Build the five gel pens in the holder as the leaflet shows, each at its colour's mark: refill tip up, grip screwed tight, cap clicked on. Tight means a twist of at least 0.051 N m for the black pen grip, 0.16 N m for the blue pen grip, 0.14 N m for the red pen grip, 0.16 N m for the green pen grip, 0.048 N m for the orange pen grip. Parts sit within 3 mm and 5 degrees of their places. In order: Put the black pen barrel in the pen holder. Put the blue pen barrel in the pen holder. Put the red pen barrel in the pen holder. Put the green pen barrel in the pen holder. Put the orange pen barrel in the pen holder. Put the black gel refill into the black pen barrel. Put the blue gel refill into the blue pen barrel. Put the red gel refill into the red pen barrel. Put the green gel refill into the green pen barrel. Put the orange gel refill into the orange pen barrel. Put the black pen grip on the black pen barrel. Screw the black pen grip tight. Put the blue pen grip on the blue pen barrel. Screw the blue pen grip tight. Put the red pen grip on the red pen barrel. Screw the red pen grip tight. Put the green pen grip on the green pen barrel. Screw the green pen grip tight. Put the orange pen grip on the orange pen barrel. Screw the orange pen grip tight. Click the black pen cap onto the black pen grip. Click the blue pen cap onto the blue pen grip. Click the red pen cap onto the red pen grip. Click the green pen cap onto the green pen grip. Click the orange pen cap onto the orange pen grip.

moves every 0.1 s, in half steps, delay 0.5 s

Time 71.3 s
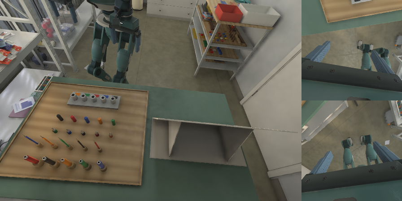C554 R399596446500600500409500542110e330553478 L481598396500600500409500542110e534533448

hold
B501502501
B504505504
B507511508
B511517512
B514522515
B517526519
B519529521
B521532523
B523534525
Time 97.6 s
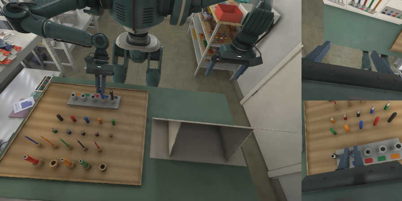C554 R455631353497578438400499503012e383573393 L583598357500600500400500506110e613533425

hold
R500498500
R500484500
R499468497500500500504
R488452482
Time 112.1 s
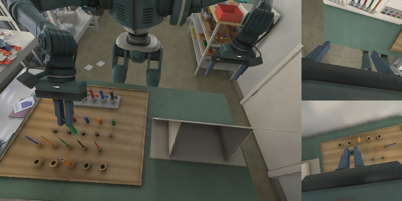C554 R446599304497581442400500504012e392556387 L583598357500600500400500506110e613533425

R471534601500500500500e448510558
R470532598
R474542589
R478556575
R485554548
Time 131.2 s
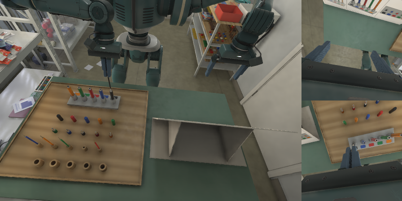C554 R467605354499596471400500504003e394550387 L583598357500600500400500506110e613533425

R500528500
R500546500
R501558498
R500564500e502524495
R500562500498500499500
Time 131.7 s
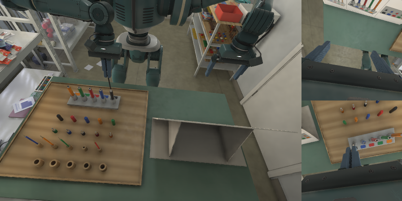C554 R467606354499596471400500504003e394551387 L583598357500600500400500506110e613533425

R500550500
R500534500500500500515
R502518501500500500514
hold
hold
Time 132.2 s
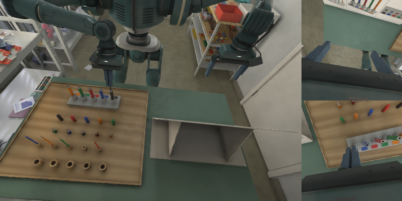C554 R467621354499596471400500504003e395557385 L583598357500600500400500506110e613533425

R498496499
R498484499
R498468499500500500505
R489450491
R475444478
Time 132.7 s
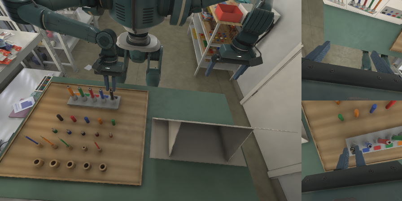C554 R467626354499595470400500504017e395560385 L583598357500600500400500506110e613533425

R450464454
R431492439
R422506433
R423508431
R423508431
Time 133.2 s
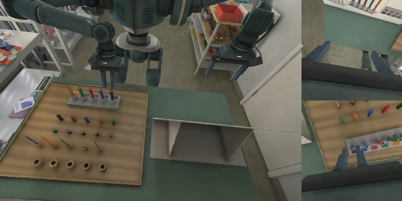C554 R465616351499595470400500504022e392555387 L583598357500600500400500506110e613533425

R423508431
R423508431
R423506431500500500500
R422506433
R422506433
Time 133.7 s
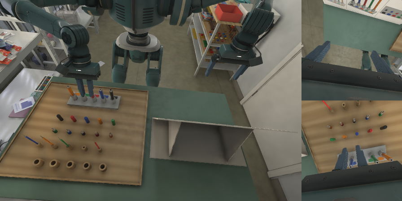C554 R442616331499596470400500504022e383558393 L583598357500600500400500506110e613533425

R427506433
R427508433
R430508436
R436506441
R454504456
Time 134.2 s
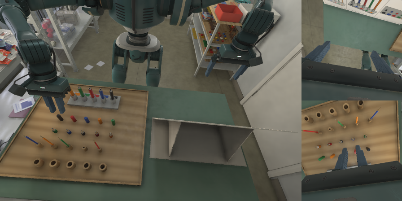C554 R423618314499596471400500504022e382561393 L583598357500600500400500506110e613533425

R471502472
R486500487
hold
hold
hold
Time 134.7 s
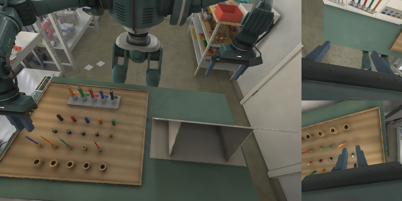C554 R405620298499596470400500504022e389565388 L583598357500600500400500506110e613533425

R501500498502500501500
R500506500
R502516501
R499526502
R499534502
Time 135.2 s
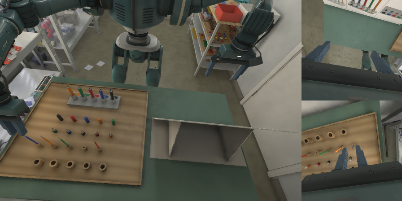C554 R403620296499595470400500504022e391565387 L583598357500600500400500506110e613533425

R497536501
R499532502
R500520500
hold
hold
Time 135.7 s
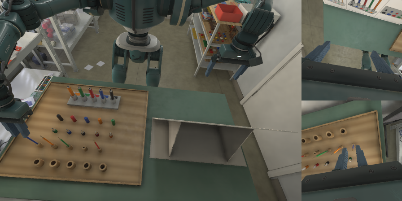C554 R403626296499596471400500504022e391567386 L583598357500600500400500506110e613533425

R500500500500500500478
hold
hold
hold
hold
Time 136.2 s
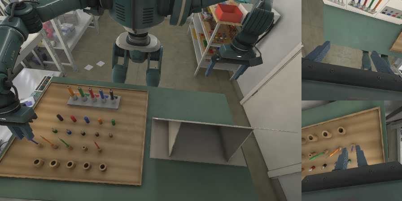C554 R403630296499596471400500504022e391570386 L583598357500600500400500506110e613533425

hold
R500498500
R500484500
R500468500
R500452500
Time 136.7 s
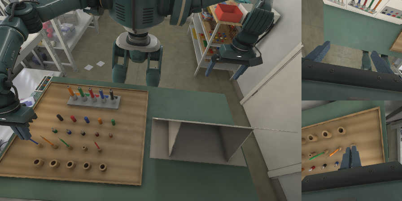C554 R403630296499596471400500504003e391570386 L583598357500600500400500506110e613533425

R502436501
R504420502
R508412508
R526418526e483450519
R545438548e467460531
R559464565e461476533
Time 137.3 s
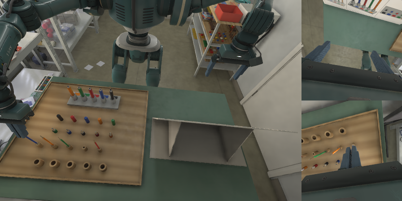C554 R403621296499596471400500504003e391565387 L583598357500600500400500506110e613533425

R565480572
R566494575
R570496574
R570498574
R568496574
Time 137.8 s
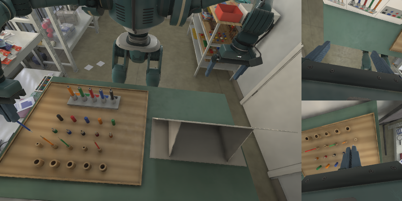C554 R410601304498595470400499504003e385554392 L583598357500600500400500506110e613533425

R568496574
R570498574
R570498574
R568496574500500500500e511482494
R565500570e515482491
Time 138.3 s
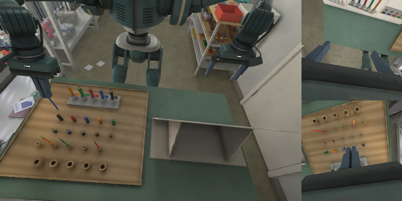C554 R429599325498596471400499504003e379552398 L583598357500600500400500506110e613533425

R558506562e516490488
R544510545501500498500e516496488
R527512529e510496493
R513508515e506498496
hold
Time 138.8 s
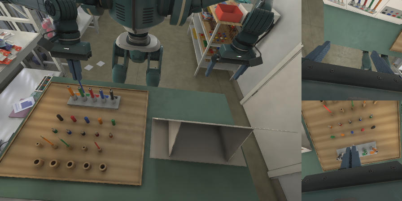C554 R449598347498595470400499504003e382548396 L583598357500600500400500506110e613533425

hold
hold
R499502497
R497506497502500501500
R497510497
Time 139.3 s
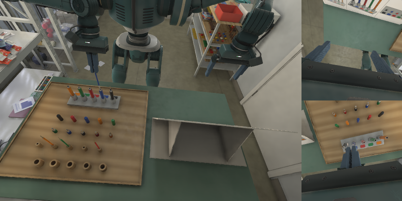C554 R455600355499596471400500504003e384547395 L583598357500600500400500506110e613533425

R499510497
R500510500
R500510500
R500510500
R500510500
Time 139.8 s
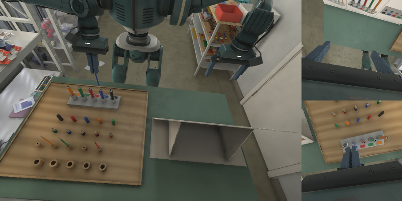C554 R455601354498596472400500504003e384548394 L583598357500600500400500506110e613533425

R500508500
R500504500
hold
hold
R500514500
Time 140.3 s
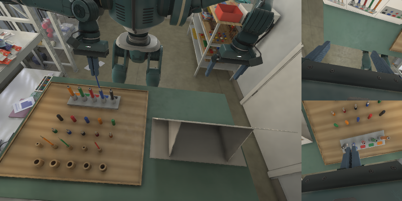C554 R455604354498596472400500504003e384549394 L583598357500600500400500506110e613533425

R500528500
R500546500
R500558500
R500564500
R500562500
R500550500
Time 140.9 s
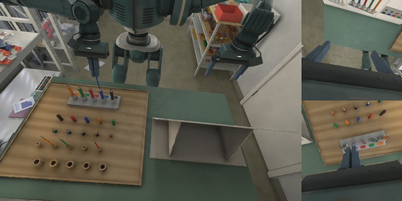C554 R455607354498596472400500504003e384551393 L583598357500600500400500506110e613533425

R499534502500500500514
R500516500
hold
hold
R500498500
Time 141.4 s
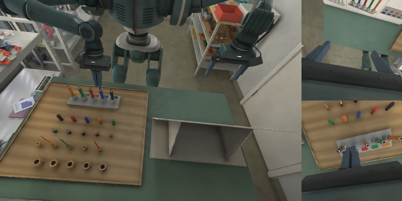C554 R455624354498596472400500504003e385559392 L583598357500600500400500506110e613533425

R500486500
R501468498500500500505
R501450487
R505444469
R509466440e523478486
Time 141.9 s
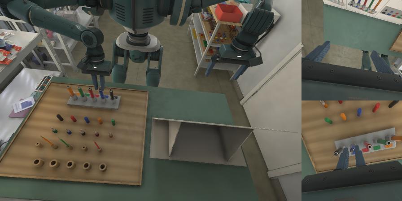C554 R455626354499596472400500504017e385560391 L583598357500600500400500506110e613533425

R510494413
R511508400
R512510398
R513510401498500499500
R513510401
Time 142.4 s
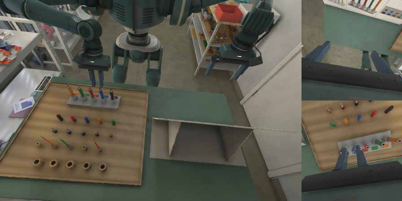C554 R456615349499596472400500504022e387554390 L583598357500600500400500506110e613533425

R511510400
R511510400
R511510404
R511510415
R508506436
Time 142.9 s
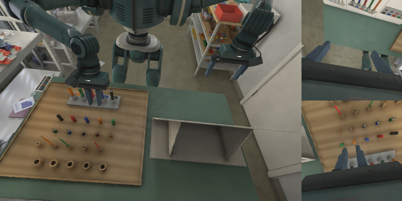C554 R460617319499596472400500504022e401558382 L583598357500600500400500506110e613533425

R505504459
R503502479
hold
hold
hold
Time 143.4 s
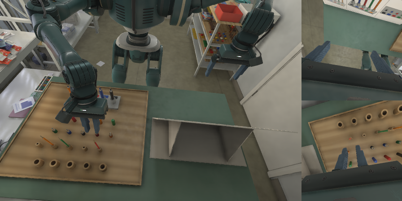C554 R463619296499596472400500504022e423564375 L583598357500600500400500506110e613533425

R500512500
R501524503
R501534503
R499538502
R500534500
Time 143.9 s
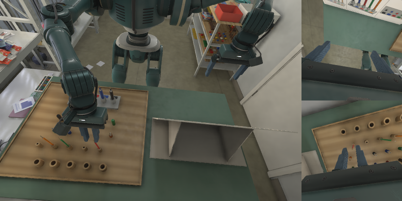C554 R463619293499596471400500504022e427564375 L583598357500600500400500506110e613533425

R499526502
R500514500
hold
hold
R502500501500500500478
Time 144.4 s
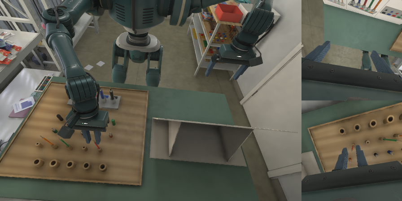C554 R463627294499596471400500504022e427569375 L583598357500600500400500506110e613533425

hold
hold
hold
hold
hold
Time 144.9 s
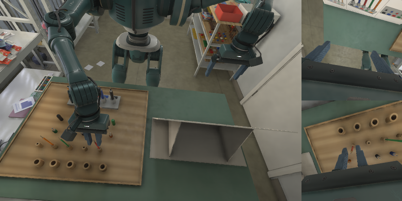C554 R463630294499596471400500504018e427570375 L583598357500600500400500506110e613533425

R500496500
R500482500
R500464500
R500444500
R497428501
